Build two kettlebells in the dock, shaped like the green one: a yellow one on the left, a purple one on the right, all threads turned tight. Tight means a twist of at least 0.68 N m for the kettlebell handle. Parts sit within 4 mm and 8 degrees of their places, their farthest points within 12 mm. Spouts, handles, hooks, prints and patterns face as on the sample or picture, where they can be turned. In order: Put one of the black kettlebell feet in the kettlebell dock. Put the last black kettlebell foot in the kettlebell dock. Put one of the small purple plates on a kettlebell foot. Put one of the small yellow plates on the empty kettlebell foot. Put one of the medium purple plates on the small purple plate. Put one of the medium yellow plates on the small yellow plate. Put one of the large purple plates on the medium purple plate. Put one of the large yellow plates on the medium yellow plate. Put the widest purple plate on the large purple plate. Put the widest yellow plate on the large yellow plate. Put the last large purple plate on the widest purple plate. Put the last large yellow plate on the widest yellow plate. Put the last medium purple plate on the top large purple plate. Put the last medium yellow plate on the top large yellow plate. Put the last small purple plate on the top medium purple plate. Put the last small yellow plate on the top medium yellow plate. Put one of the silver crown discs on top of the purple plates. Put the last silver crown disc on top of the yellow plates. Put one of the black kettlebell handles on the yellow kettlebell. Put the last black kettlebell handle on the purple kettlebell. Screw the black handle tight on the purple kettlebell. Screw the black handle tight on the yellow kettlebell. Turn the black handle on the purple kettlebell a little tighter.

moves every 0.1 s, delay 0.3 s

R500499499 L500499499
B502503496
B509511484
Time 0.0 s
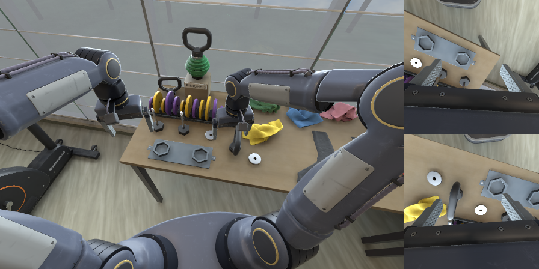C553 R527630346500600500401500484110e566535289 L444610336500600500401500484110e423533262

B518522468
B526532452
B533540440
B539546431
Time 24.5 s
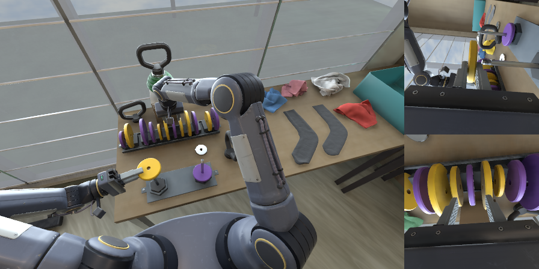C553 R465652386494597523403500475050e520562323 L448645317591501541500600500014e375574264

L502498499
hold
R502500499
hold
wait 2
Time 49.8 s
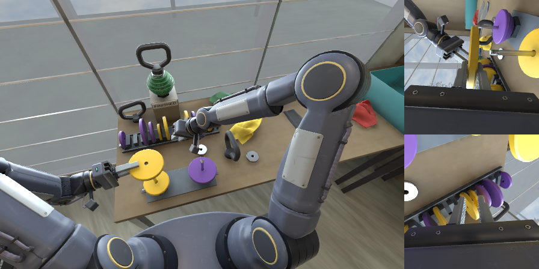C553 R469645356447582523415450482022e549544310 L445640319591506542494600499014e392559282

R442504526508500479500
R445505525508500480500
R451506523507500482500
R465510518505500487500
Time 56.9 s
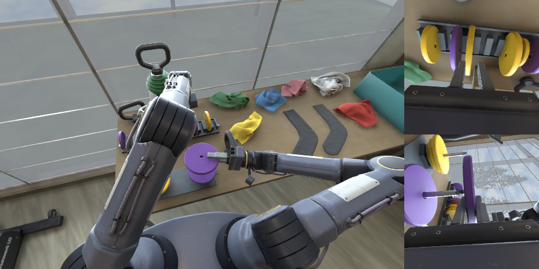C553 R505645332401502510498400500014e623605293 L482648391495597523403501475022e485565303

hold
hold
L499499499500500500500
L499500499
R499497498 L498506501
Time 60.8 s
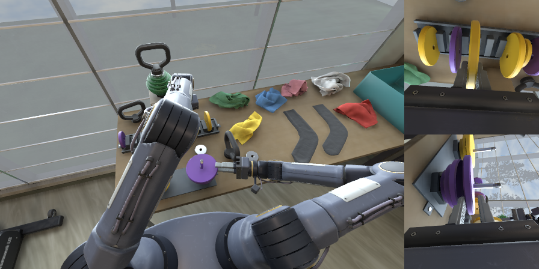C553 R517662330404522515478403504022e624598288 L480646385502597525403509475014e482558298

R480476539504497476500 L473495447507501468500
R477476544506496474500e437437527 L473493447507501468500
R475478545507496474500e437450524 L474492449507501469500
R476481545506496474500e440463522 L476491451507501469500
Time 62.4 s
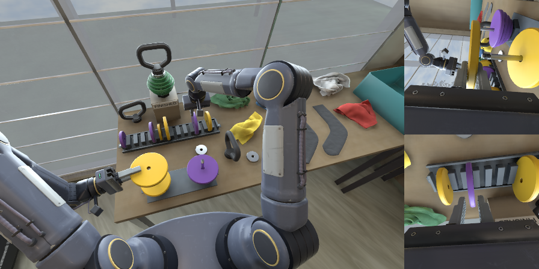C553 R493649392494597523403500476022e542558325 L446645318591504542496600499014e395564291

hold
hold
R500509501 L503497499501500497500
R499518504501499500500 L503499499
R499528506 L503503499
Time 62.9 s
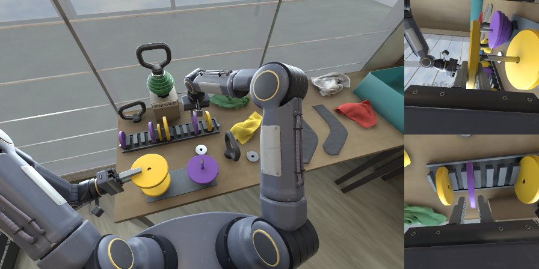C553 R492650392494597523403500476022e542558325 L445645318591503541497600499014e395565291

R499531507 L501507499
R499528506500500501500 L501511499
R500521505 L501517500
R501511502 L503524500e494530516
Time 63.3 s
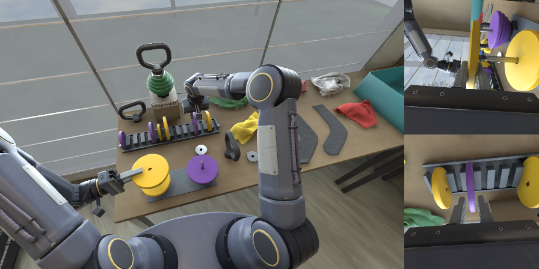C553 R491658394494597524403500475022e539563329 L446647318591503541498600499014e394568293

L503528500
L503525499
R501499499 L502518500
L502507500
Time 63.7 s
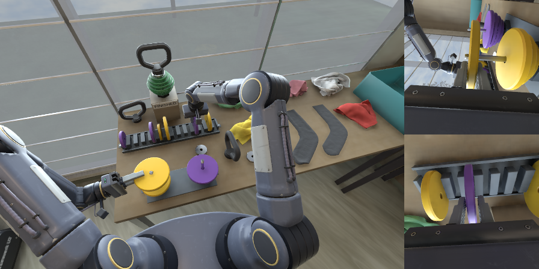C553 R491666396494597523403500475022e538567331 L446656318591502541498600499014e391578298

hold
L503496499
hold
R501499499500500500478 L503498500501500497510
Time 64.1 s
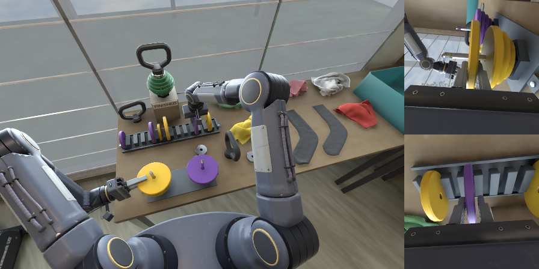C553 R491666396494597524403500475022e538567331 L446663318591503541498600499014e390584300

L502498500501500497508
hold
hold
R501497499 L501497499500500499500
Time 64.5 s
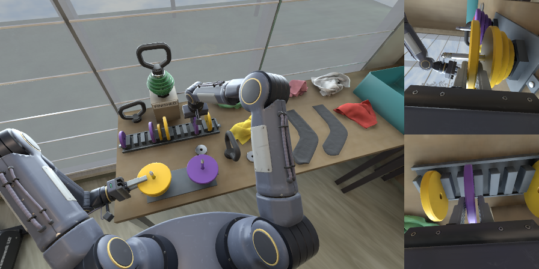C553 R491666396494597523403500475022e538567331 L446664318591502541498600499014e389585300

R501489499 L494498496499500502500
R501477498 L486499492497500505500
R501457497 L477499487496500510500
R501444492501500503500 L474499486494500513500
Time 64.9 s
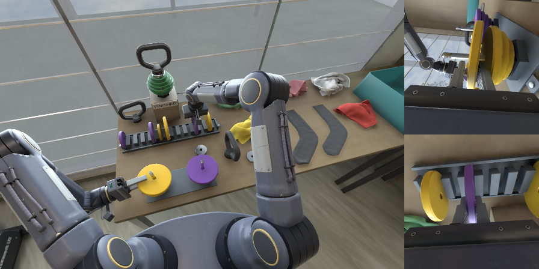C553 R491666396494597523403500475014e538567331 L446664318591503541498600499024e389584299

R503442482499501510500 L477495492493500517500
R506456471497501518500 L486492502492500520500e527454490
R509476461495502526500 L500490521494500522500e540451494
R511489454494502531500 L511492539495500524500
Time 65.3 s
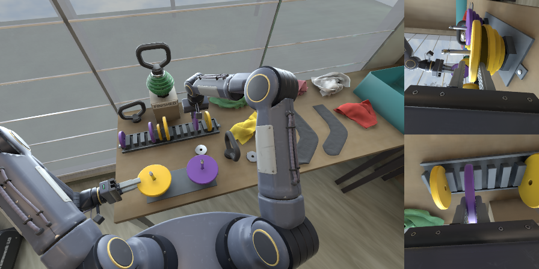C553 R491650394491597522403497475014e544557324 L437664313589520540482598492023e392572294

R512495452494502532500 L518493550495500526500
R510494451494502533500 L518492554495500527500
R510494450493502533500e570522482 L518491556495500528500
R511493450493502534500e569532481 L518490557495499529500
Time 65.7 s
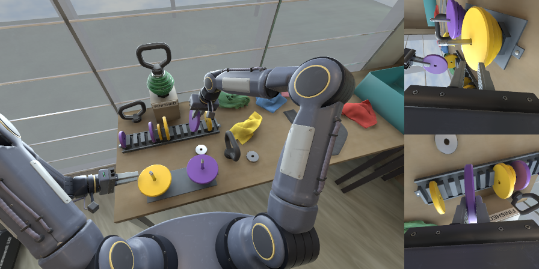C553 R494642378456589516411460478014e570553316 L438660325578550537452586484022e410553292

R512493449493503534500e568543479 L518489558496499530500
R513493447492503535500e573562476 L518488559496500530500e577497514
R514492449493502535500e570578471 L517487558495500529500e587509519
R513491450493502536500 L517487559495500529500e591523521
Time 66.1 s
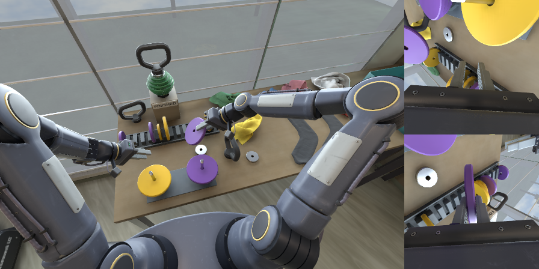C553 R498641358421561510438422486014e598565308 L445657348552579532422559478022e433543291

R512495456494502532500 L516487554496499528500
R509501464495501525500 L513490546496499525500
R504509477497500516500 L507498533497500517500
R500514487499500509500 L503506521499500510500
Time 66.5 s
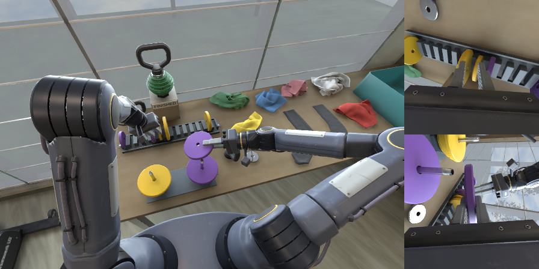C553 R503639338402519510481402497014e622597293 L452652373515595527405522476022e467550298

R499511495500500504500 L499507508500500504500
R499503497 L499503501500500501500
hold
hold
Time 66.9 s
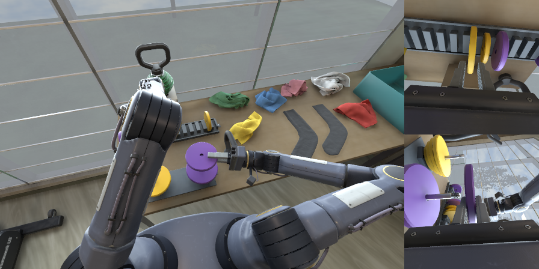C553 R505645330401502510498400500014e625612288 L455652385494597523403500475022e478561303

hold
hold
R498498498 L499506500
R497500498 L498514502
R497504499 L497522504
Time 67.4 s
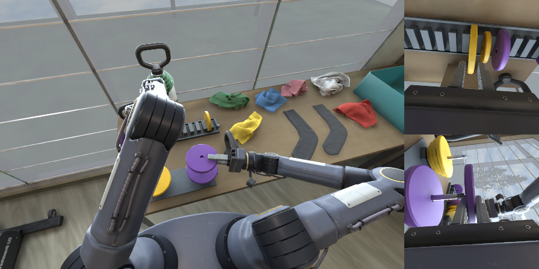C553 R506645330401502510498400500014e626612288 L455652386494597523403500475022e478561304

R498508499 L497525506
R499515499 L498524505
R499523499 L498518503
R498525499 L499509501
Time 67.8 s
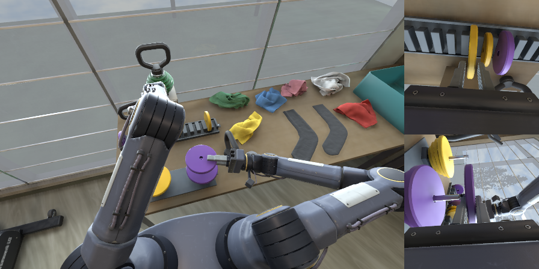C553 R505647330400501510499400500014e625614289 L454660387494597523403500475022e477565308

R498524499 L499502500
R498513499
R498503498
hold
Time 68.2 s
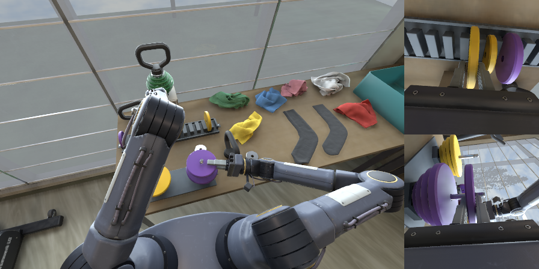C553 R505658330400501510499400500014e624622290 L454665389494597523403500475022e477568310

hold
R498498499500500502510 L499499499500499500478
R498498499500500502508
hold
hold
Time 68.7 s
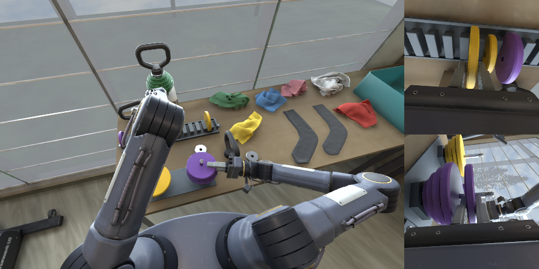C553 R505660330401502510498400500014e624623290 L454665389494597523403500475022e477568310

hold
R499498499500500502500
R500498499500500501500 L499498498
R507499499500500497500 L500491495
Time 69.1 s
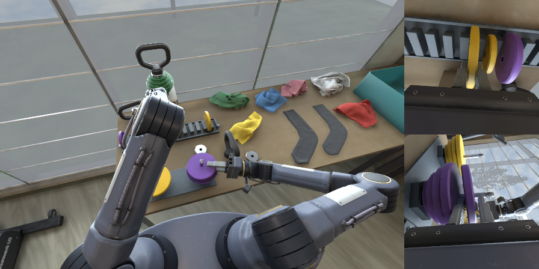C553 R505660330401501510499400500023e624623290 L454665389494597523403500475014e477568310

R517499498499500493500 L501480491e505489490
R528497496499500489500 L503460486501500499500e505477480
R533491494499500487500 L504446479502500498500
R532479496499500486500 L502449469503501491500
R528467499499500486500 L500458461505501482500
